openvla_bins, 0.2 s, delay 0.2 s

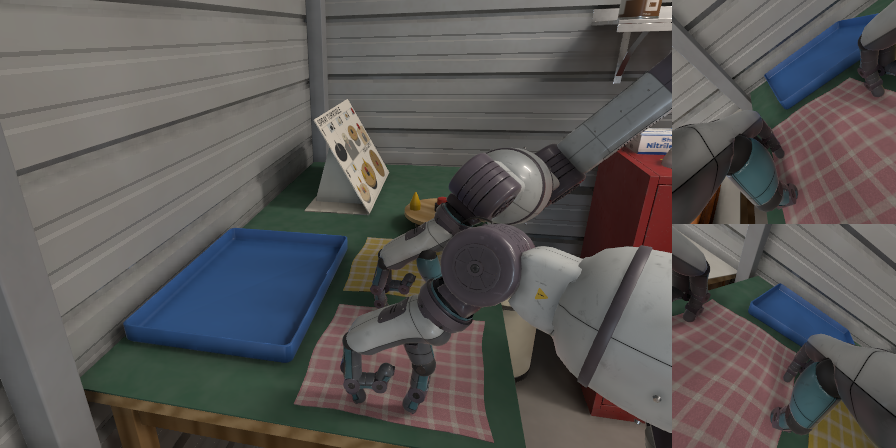R 124 148 802, 4 92 38, -96 -6 26, 29, tips 21 25 153, 21 95 155, 8 54 93. L 66 231 609, 5 92 38, 96 6 -26, 29, tips 22 -25 153, 21 -94 154, 9 -55 93. Base. Camera 1290, -3 -92 -38

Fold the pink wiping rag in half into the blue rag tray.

128 128 128 128 128 128 2 129 136 126 129 120 126 128 128 127 128 128 128 128 128 128 54 128 127 128 128 128 128 128 128 128 128 128 128
